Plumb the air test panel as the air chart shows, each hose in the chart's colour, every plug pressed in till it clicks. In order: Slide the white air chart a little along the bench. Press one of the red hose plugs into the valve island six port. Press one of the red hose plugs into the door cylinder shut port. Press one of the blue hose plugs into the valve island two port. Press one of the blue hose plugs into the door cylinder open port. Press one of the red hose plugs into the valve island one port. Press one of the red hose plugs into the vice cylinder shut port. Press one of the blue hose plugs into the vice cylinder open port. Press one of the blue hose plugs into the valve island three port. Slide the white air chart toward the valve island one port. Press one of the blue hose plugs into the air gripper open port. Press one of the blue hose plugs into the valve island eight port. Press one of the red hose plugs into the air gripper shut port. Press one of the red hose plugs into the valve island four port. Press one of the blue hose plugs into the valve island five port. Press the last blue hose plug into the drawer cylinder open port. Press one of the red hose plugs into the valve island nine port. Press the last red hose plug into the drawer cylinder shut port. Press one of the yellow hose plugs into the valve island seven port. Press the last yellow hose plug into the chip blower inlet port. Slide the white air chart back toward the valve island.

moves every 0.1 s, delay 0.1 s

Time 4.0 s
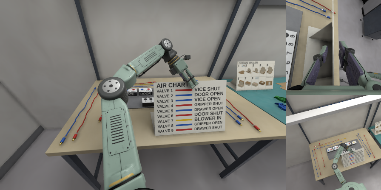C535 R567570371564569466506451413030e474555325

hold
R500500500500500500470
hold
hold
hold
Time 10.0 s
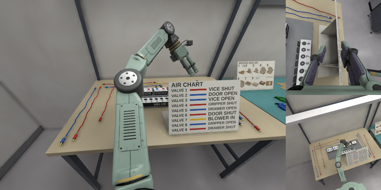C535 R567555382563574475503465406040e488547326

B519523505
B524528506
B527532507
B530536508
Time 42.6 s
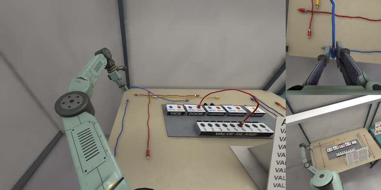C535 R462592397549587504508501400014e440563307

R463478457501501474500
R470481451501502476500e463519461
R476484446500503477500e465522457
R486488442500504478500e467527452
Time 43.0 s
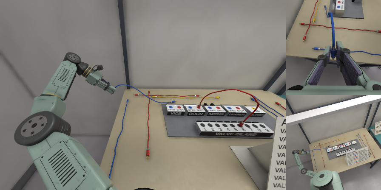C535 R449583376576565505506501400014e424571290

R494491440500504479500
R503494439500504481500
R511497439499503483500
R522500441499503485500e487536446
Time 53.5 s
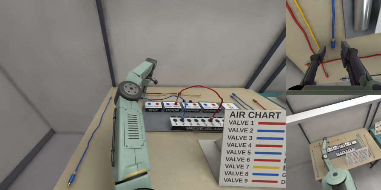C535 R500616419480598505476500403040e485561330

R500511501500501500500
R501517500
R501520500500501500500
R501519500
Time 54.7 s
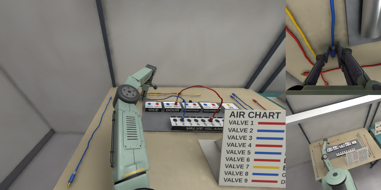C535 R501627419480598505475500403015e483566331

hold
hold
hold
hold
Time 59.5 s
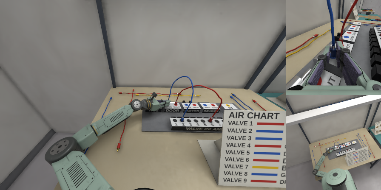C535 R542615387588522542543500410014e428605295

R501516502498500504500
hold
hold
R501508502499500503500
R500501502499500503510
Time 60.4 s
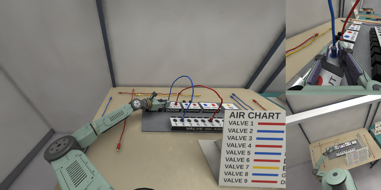C535 R542615386588524541543500410024e427602294

R487495493500500501500
R473489487499499503500
R463484480496498508500
R460482475494497513500
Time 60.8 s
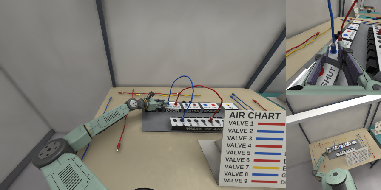C535 R532611381586529542544500410024e421594286

R461482472491497518500
R463483470488496521516
R464485469487496523500
R463488467486497524500e510435471
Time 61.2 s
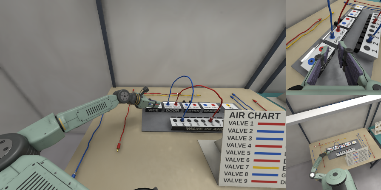C535 R516604369570559541550500413031e418562272

R460492464486498523500e504467473
R457497461487497520500e496496475
R455501460488492518500e491506470
R456503460489488515500e493504468
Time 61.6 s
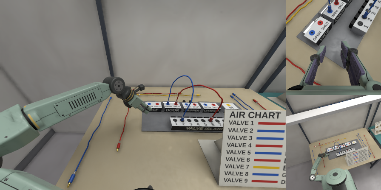C535 R498601352546583531556500417040e418554259

R461506461490483512500e497498466
R465508464489479511500e498497470
R470508468488477510500e499500482
R475506473488476510500e499502494
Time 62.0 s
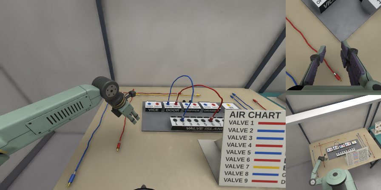C535 R483604337524593528577499436040e416554246

R480506477486477509500e500500504
R483505479484478509500e501497512
R485503481483479508500e502498519
R486503482482479507500e503497520
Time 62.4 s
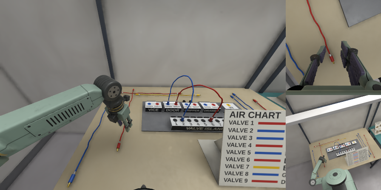C535 R475606327505599512594500465040e416554250

R488504484482482505500e505492518
R490507486483484504500
R492511489485486503500
R493516491487489502500
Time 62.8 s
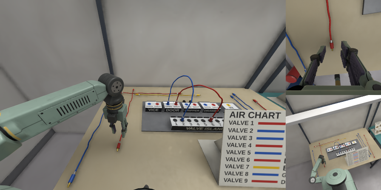C535 R470609321499599488599500489040e418550255

R495519494492493501500
R498519497496496500500
R500512498498499500500
hold
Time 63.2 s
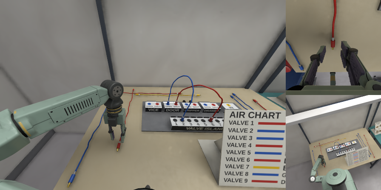C535 R469616319500598479600500496040e418552258

hold
hold
R499505501500500500483
R499511501
R500517501500501500500
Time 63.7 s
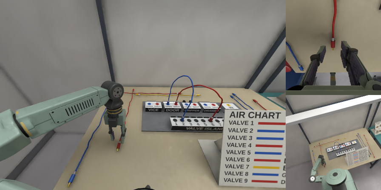C535 R469617320499598479600500496038e418553258

R500520501
R500518501
R500515500
R500510500
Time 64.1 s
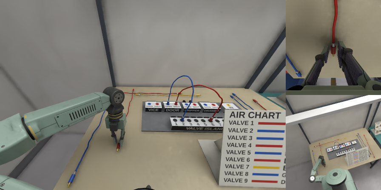C535 R469625320499598479600500495023e417556260

R500507500
R500503500
hold
R500502500500500500477
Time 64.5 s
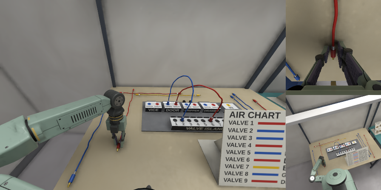C535 R469627320499598479600500495023e417557260

hold
hold
hold
hold
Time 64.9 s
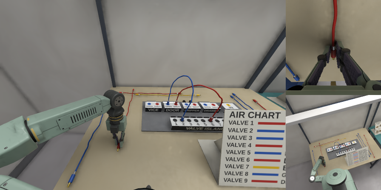C535 R469627320500598479600499495014e417557260

hold
hold
hold
hold
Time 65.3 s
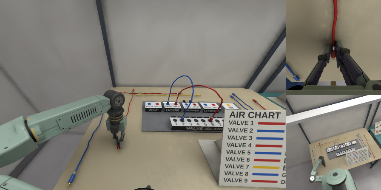C535 R469627320500598479600499495014e417557260

hold
R501485498502502500500
R504468496504505500500
R511456490508511499500
R518452485512516498500
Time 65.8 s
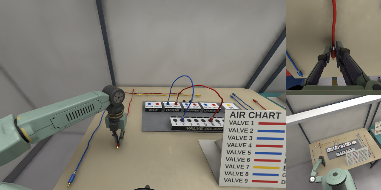C535 R471616318499599486599500487014e417552255

R523453482515519497500
R526457481515521495500
R529462481515522493500
R533463482515523491500
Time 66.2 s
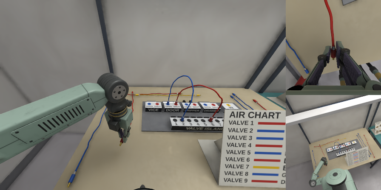C535 R482597310504600509591501458014e416554243

R540463486515522490500
R547466492514520489500
R553472505513516488500
R554479518512511488500
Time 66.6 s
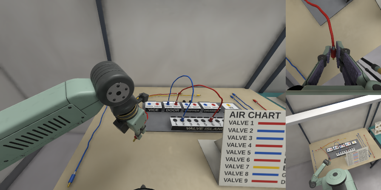C535 R501583307522594527576501435014e415558248

R552487532511506489500
R547494541510503490500
R540500547510500490500
R535504551511498490500
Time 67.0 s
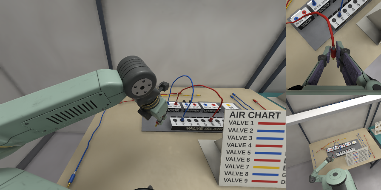C535 R521580324536585538572500431014e420551264

R532508554512496489500
R528511553513497487500
R527515548516501485500
R526518539519505482500
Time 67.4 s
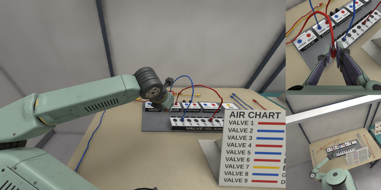C535 R533585346548570553574500433014e422553275

R524519521518511481500
R520518506516515482500
R516519498513516484500
R513521494511515485500
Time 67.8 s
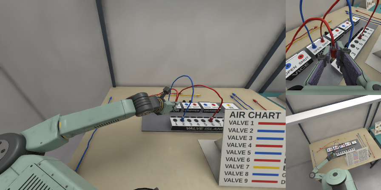C535 R542593351573541554559499420014e417577277

R510522494508513488500
R507523495505510492500e498526494
R504522498503506495500e500514497
R502521499502503497500
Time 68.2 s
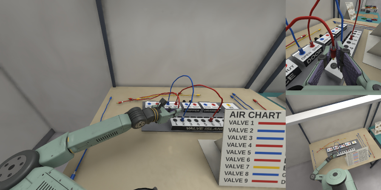C535 R546602349585526545547500412014e416591275

R500513499
hold
hold
hold
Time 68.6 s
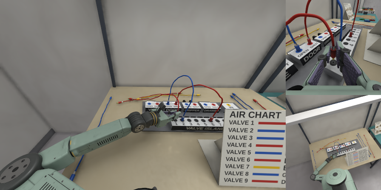C535 R546605349586525544546500411014e416593274

hold
R500504500501500499500
R500508500501500497500
R500509500
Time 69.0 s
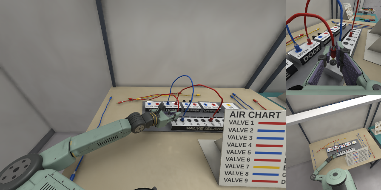C535 R546607349587523545546500411014e416596273

R500507499
R500506499
R500506500
R500508501
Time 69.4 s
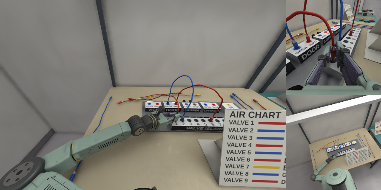C535 R546610348587522545546500411014e416599273

R500510500
R500513499
R500515500
R501516500
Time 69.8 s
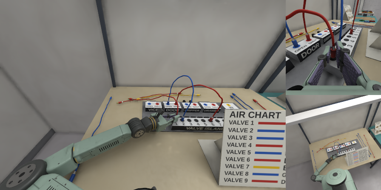C535 R546612349587520545546500411014e416602272

R501518501
hold
R501513501498501503500
hold
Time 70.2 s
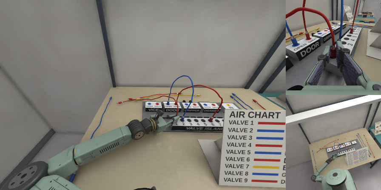C535 R546614349587518545546500411014e416602272

hold
R501506500
R501500500497500504510
R501499500498500503500
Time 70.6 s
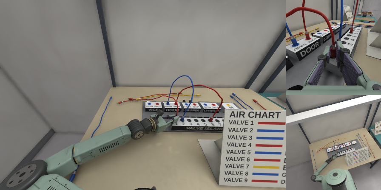C535 R545614348587521545546500411014e416601272

hold
hold
R498500500
R489497497499499501500
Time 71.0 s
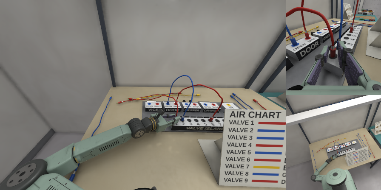C535 R545614348587522545546500411024e416600272

R477492495498497503500e489461479
R465488500495494508500e490446474
R459489508492490514500e495442476
R459491518489488517500e502439487
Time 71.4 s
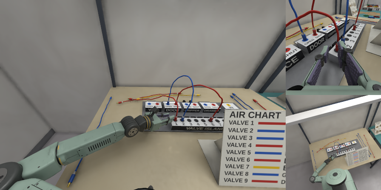C535 R532610349579535550553500415024e412581262

R463493524487487518516e510437500
R467494529486486518500e515442511
R469496532485486518500e517458521
R469496535484487517500e517476530
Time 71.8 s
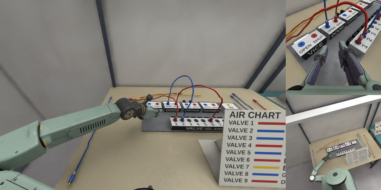C535 R517607360556564553569500428036e417558266

R466497537482488517500e517489538
R462498538481492518500e519493542
R458499539481497517500e519502545
R454501536483504516500e519507542
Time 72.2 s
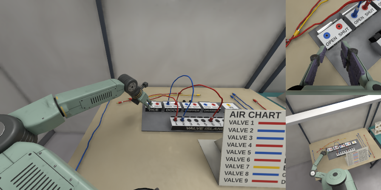C535 R501606376532587538577500436040e425556282

R451502533484510515500
R451502531486514516500
R452501532486516517500
R453501532487516518500
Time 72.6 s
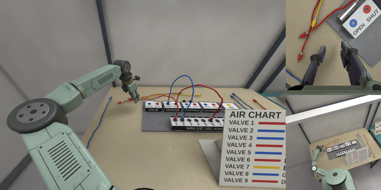C535 R480606389516598512564499423040e435556299

R455502532488516519500
R458503528490515519500
R462504525491514518500
R470512520494511515500
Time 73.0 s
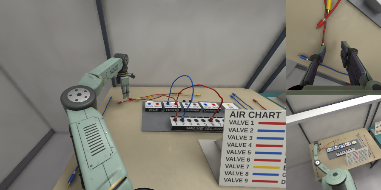C535 R463606401492600495545499411040e453557316

R478520515496509511500e522508517
R486524509498506507500
R493522504499503504500
R497515501
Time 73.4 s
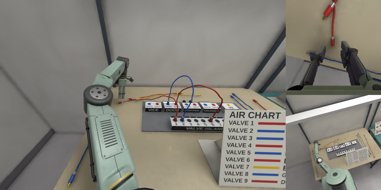C535 R456615405482598492537499407040e459561321

hold
hold
hold
R501506501500500500483
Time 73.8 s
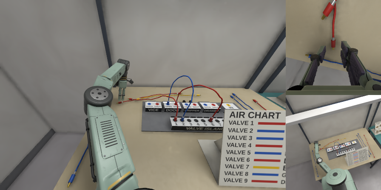C535 R456616405481598492537500407040e459562321

R501512501
R502518501
R501520500
R501519500
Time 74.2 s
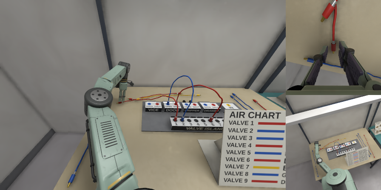C535 R457622406481598492537499407023e458565321

R500514500
R500510500
R500506500
R500504500
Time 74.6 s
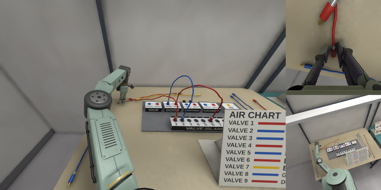C535 R457627406481598492537499407023e457566321

R500503500500500500477
hold
R500502500
hold
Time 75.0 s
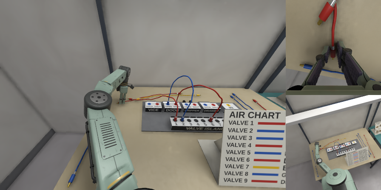C535 R457627406481598492537499407015e457567321

hold
hold
hold
hold
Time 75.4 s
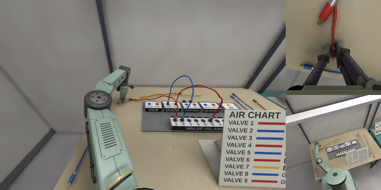C535 R457627406481598492537499407014e457567321

hold
hold
R500488501
R499476501501502500500
R499475502501506500500
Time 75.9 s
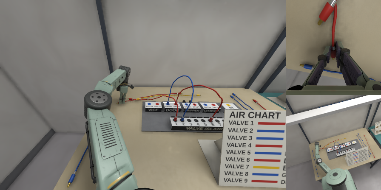C535 R457624406481598492537500407014e457564320

R498484502500509500500
R499494502500507500500
hold
hold
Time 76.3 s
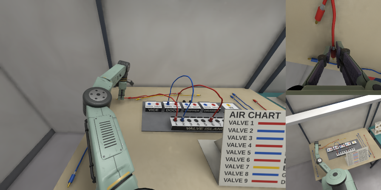C535 R456618406480598494528500404014e457562320

hold
B504500500
B517501500
B532501500
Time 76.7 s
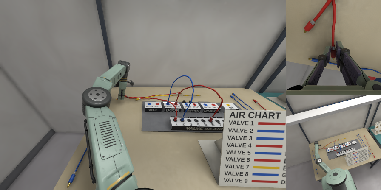C535 R456618407480598495528500404014e457562322

R500503502499500500500 B544501500
B547501500
B541501500
B526501500
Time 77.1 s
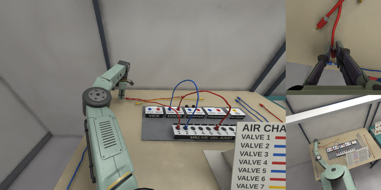C535 R456618406480598494528500404014e458562322

hold
hold
hold
hold
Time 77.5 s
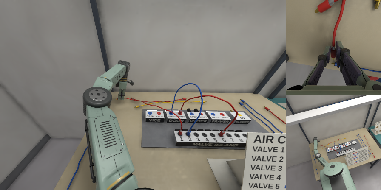C535 R456618406480598494528500404014e457562320

hold
hold
hold
hold
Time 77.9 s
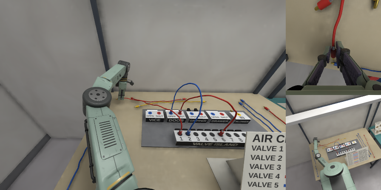C535 R456618406480598494528500404014e458562320

hold
R505503507500507501500
R509505513500514503500
R511505515500517502500
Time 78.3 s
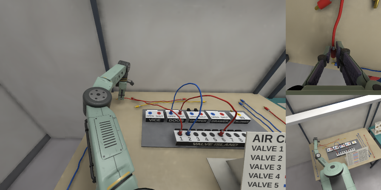C535 R458619408479598496521500402014e460564322

R508503513500516500500
R505506510500515499500
R504512507501512498500
R503515503501507498500
